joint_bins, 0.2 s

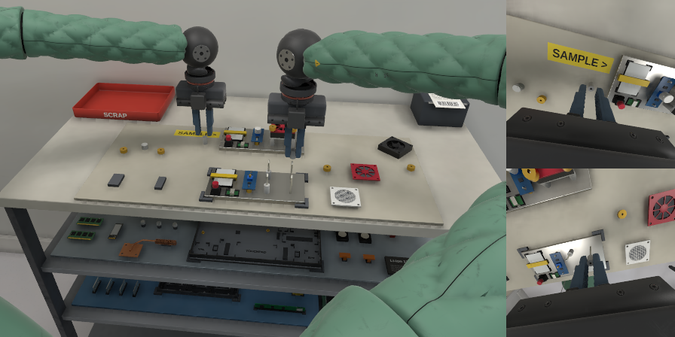R joints 115 45 -113 111 -76 80 -127, 728 -188 94, 0 0 -100, 15 -99 0, 11. L joints 104 28 -106 91 102 -80 68, 840 52 48, 0 0 -100, 14 -99 0, 18. Torso joints 484. Camera -11 -280 569, 79 19 -58, 24 -97 1

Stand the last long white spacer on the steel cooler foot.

127 128 128 128 127 127 129 0 128 128 128 128 128 128 128 42 128
